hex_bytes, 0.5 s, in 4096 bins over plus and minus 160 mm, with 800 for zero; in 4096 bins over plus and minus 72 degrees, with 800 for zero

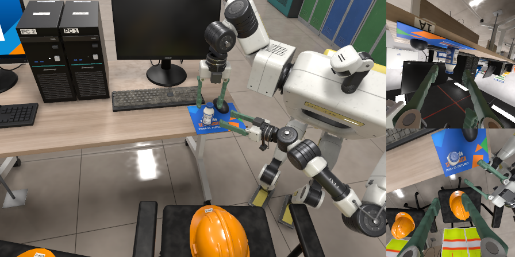R 110 594 759, 0 100 0, 100 0 9, 58. L 208 716 819, -77 21 61, -62 0 -78, 67. Camera 803, 6 69 72, 100 -9 0

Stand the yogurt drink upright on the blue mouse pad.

done
